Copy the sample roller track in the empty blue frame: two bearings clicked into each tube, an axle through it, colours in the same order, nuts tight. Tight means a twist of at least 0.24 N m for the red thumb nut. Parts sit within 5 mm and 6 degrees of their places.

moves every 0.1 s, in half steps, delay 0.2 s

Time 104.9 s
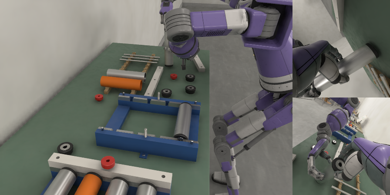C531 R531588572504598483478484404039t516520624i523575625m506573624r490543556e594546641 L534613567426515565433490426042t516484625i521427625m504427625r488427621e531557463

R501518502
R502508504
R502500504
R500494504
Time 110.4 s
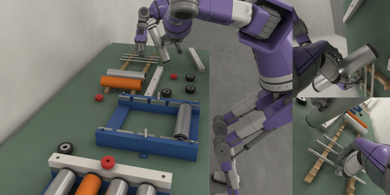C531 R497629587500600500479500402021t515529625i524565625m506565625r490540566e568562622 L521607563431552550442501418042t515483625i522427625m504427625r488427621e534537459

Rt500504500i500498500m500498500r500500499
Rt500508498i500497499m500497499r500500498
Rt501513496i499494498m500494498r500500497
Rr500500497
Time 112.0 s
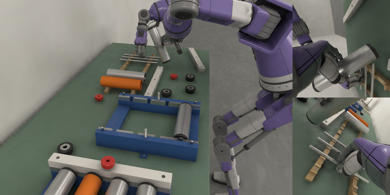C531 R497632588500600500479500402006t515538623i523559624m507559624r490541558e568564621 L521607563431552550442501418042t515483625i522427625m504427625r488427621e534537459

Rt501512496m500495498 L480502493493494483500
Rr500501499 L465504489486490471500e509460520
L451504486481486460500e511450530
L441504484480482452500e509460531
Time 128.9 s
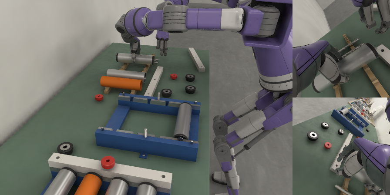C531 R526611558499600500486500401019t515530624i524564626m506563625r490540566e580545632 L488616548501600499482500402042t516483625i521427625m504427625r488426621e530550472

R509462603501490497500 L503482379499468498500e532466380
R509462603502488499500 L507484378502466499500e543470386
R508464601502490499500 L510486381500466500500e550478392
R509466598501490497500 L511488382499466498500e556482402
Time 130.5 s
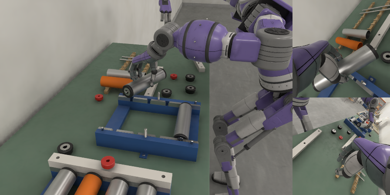C531 R531592608499600500504500400019t515530624i524564626m506563625r490540566e598544643 L504605451500600502579501438042t514483625i521427625m504426625r488426621e588556401

L547514406499458498500
L541526426500466500500t501476495
L524538455500478500500
L509540481499490498500
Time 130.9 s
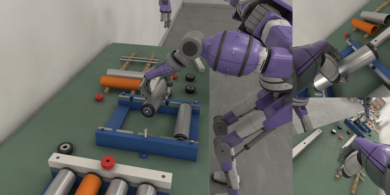C531 R531592608499600500504500400019t515530624i524564626m506563625r490540566e598544643 L514607428500600502595500469042t514483625i521427625m504426625r488426621e608565399

L502526495
hold
hold
hold
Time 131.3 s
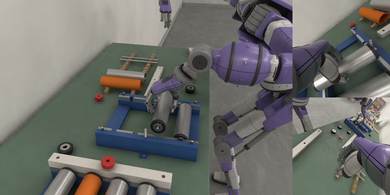C531 R531592608500600500504500400019t515530624i524564626m506563625r490540566e598544643 L518615422501600502598500479042t514483625i521427625m504426625r488426621e614567399

L501500502498500501500
L501504502t502475494
L501504502
L500504500
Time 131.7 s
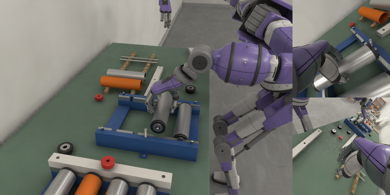C531 R531592608499600500504500400019t515530624i524564626m506563625r490540566e598544643 L518616422500600501598500479042t515483625i521427625m504426625r488426621e614567399

L500506500
L502508499
L502512499e503506501
L500514500e496506502
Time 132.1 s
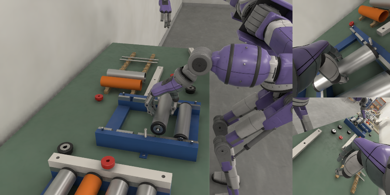C531 R531592608499600500504500400019t515530624i524564626m506563625r490540566e598544643 L518617422500600501598500479041t515483625i521427625m504426625r488426621e614567399

L500514500e498504501
L500514500
L500512500
L500508500
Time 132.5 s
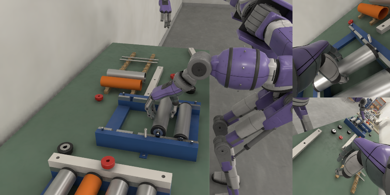C531 R531592608500600500504500400019t515530624i524564626m506563625r490540566e598544643 L518621422500600501598500479041t515483625i521427625m504426625r488426621e614568399

L500504500
hold
hold
hold
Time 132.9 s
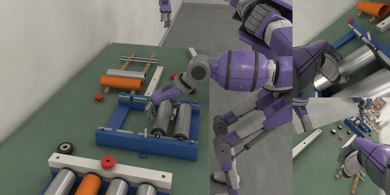C531 R531592608499600500504500400019t515530624i524564626m506563625r490540566e598544643 L518623422500600501598500479041t515483625i521427625m504426625r488426621e613567399

L500504500
L500508500500502500500
L500510500
L500510500t501482497i500510498m500505499
Lt500494499i500504499m500502499r500501500
Lt500501500i500499500m500499500r500499500
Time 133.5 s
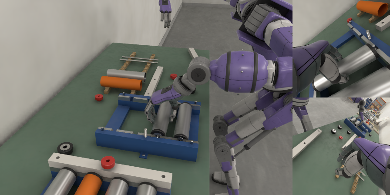C531 R531592608499600500504500400019t515530624i524564626m506563625r490540566e598544643 L518625422500600501598500478041t515483625i521427625m504426625r488426621e613567399

Lt500501500i500499500m500499500r500498500
Lt500501500i500498500m500498500r500497500
Lt500501500i500498500m500497500r500497500
Lt500504500i500494500m500495500r500495500
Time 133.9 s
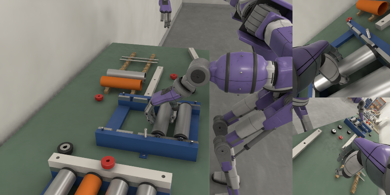C531 R531592608499600500504500400019t515530624i524564626m506563625r490540566e598544643 L518625422500600501598500478045t515485625i521425625m504425625r488425621e613567399

Lm500495500r500495500
Lt500502500
hold
L500498500t500499500
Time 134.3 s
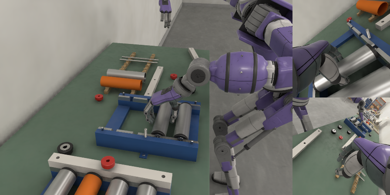C531 R531592608499600500504500400019t515530624i524564626m506563625r490540566e598544643 L518625422500600501598500478053t515488625i521420625m504420625r488420621e613567399

L500482500
L501464502
L503444501e503502501
L500430500e503506501
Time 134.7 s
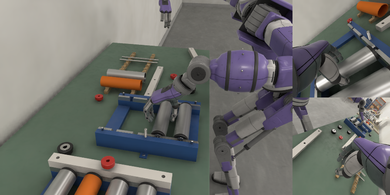C531 R531592608499600500504500400019t515530624i524564626m506563625r490540566e598544643 L518621422500600501598500478054t515488625i521419625m504419625r488418621e613567399

L499430498
L500442500
L501466502
hold
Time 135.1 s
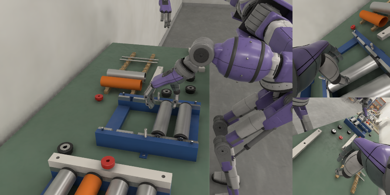C531 R531592608499600500504500400019t515530624i524564626m506563625r490540566e598544643 L518608422500600501598500478054t515488625i521419625m504419625r488418621e614567399

hold
hold
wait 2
B500502500
B501505500
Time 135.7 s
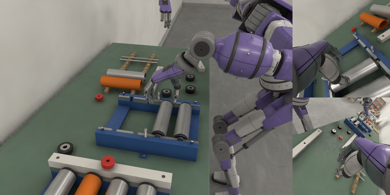C531 R531592608499600500504500400019t515530624i524564626m506563625r490540566e598544643 L518606422500600501598500478054t515488625i521419625m504419625r488418621e613567399

B501508500
B502511500
L499500498 B502515500
B502518500
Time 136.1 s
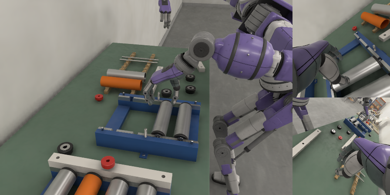C531 R530592605499600500504500400019t515530624i524564626m506563625r490540566e597544639 L517606419500600501598500478054t515488625i521419625m504419625r488418621e612567396

B503521500
B504523500
B504526500
B504528500
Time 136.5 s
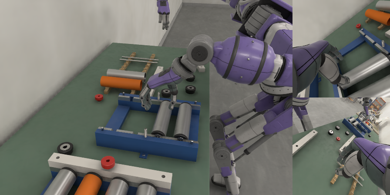C531 R527592596499600500504500400019t515530624i524564626m506563625r490540566e594544631 L514605410500600501598500478054t515488625i521419625m504419625r488418621e609567388

B504531500
B504532500
B505534500
B506536500
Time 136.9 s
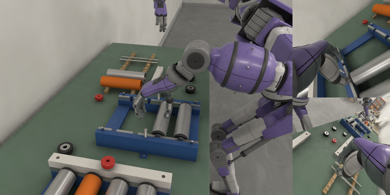C531 R523592584499600500504500400019t515530624i524564626m506563625r490540566e590544619 L509606398500600501598500478054t515488625i521419625m504419625r488418621e604567375

B506537501
B505538501
B505538500
B505538500
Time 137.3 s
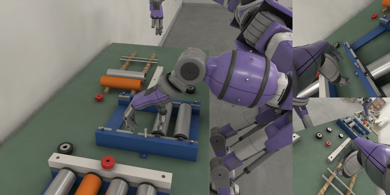C531 R517592570500600500504500400019t515530624i524564626m506563625r490540566e585544607 L504606384500600501598500478054t515488625i521419625m504419625r488418621e600567364

B506538500
B506539500
B506539500
B505538500
